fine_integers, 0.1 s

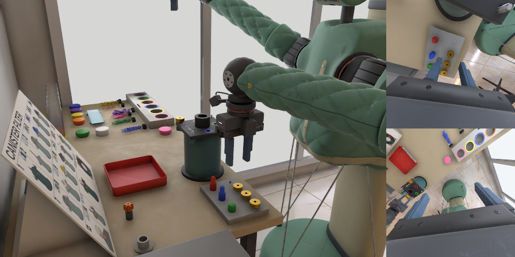R 609 -122 459, 0 0 -100, -9 -100 0, 110. L 485 338 107, 0 0 -100, -93 -37 0, 41. Base. Camera 674 1056 481, -10 -92 -37, -99 11 -1
60883,-12226,45853,-31348,1344,-30,11000,48521,33752,10703,26012,-17585,93,4142,0,0,0

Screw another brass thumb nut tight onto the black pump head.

60874,-12219,45848,-31353,1342,-38,11000,48256,34113,6807,27372,-15346,65,4142,-2,-2,3
